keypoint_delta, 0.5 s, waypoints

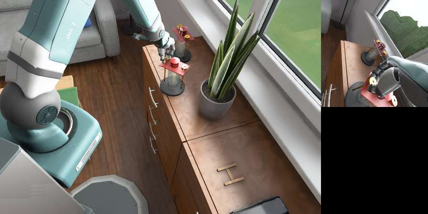R 43 649 750, 2 100 -3, 54 2 84, 16, tips 12 29 124, 21 61 125, 4 61 125. Base. Camera 810, 3 80 59, 100 -3 0

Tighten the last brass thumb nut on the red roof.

R507501497495500520482499493t509527490i499484493m501492497 B500500500
